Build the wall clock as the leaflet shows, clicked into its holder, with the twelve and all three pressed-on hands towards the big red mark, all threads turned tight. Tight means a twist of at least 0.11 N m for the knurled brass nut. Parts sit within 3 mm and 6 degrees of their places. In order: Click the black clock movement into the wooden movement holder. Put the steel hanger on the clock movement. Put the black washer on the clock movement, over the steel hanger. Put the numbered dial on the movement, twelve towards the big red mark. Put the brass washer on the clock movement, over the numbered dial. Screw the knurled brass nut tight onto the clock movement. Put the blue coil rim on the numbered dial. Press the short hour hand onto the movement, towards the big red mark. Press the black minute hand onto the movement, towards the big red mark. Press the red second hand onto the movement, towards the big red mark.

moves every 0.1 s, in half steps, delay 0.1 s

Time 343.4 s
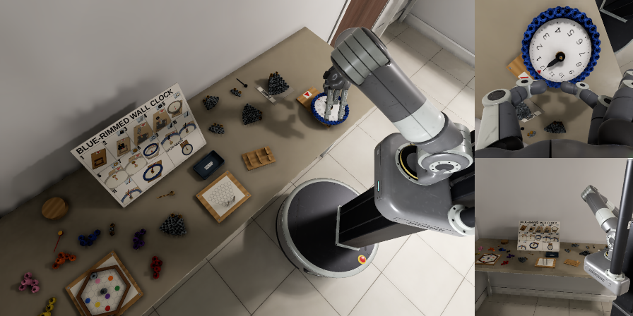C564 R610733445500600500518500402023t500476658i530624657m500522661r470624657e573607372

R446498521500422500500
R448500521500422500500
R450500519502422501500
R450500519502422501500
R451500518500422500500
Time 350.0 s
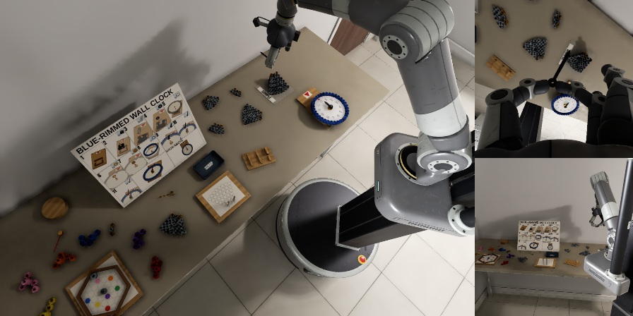C564 R548687446499600501540500592009t500480658i530596676m500513660r470595676e596579363

R608472439
R616484451
R621498468498502496500
R625510483
R624524497
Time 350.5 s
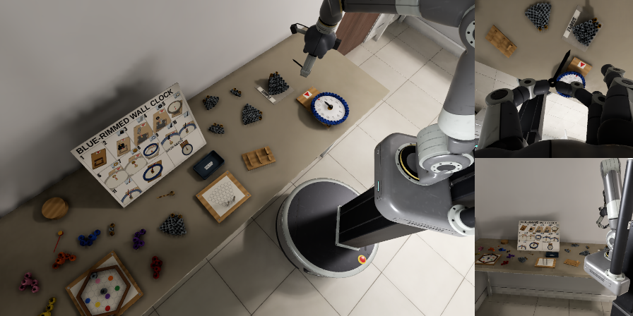C564 R579682433499600501542500591009t500480658i530595676m500513660r470595676e620564354

R621538508498502499500
R612554516
R600568522
R586584523500502497500
R573598524
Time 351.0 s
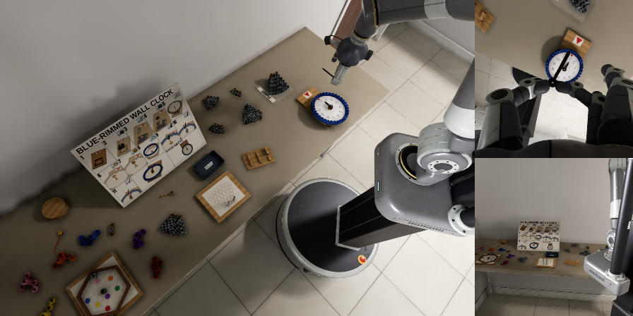C564 R612699437500600499543501590009t500480658i530595676m500513660r470595676e621565362

R557608521
R544614519503502500500
R529610512
R515598507
R506572502
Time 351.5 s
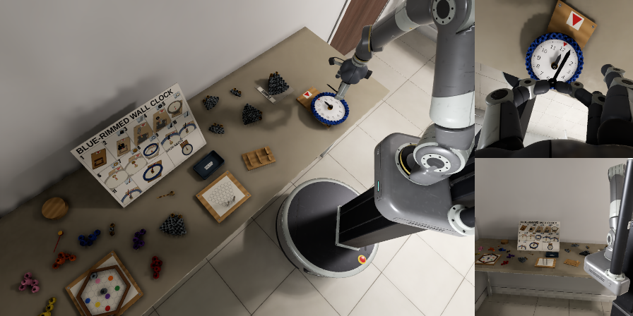C564 R623729441500600499544501590009t500480658i530595676m500513660r470595676e612579385

R500544500
R497522500
R497510500
hold
hold
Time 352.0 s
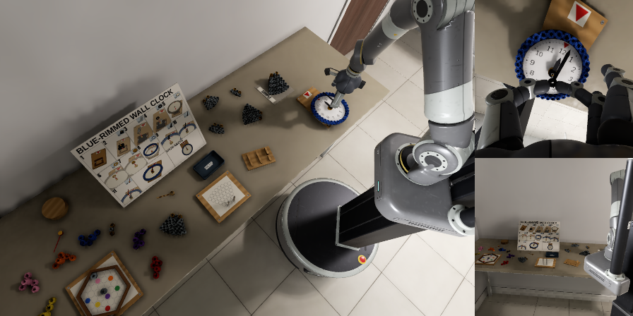C564 R623735441500600500544500590009t500480658i530595676m500513660r470595676e611582390

hold
R501514498500502497500
R501528498
R498532499500500497500
R500526500
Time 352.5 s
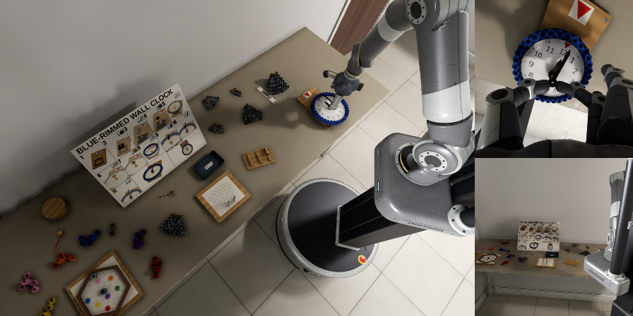C564 R623740441502600500545499589009t500480658i530595676m500513660r470595676e609585393

R501520498
R500512500
R500506500
hold
hold
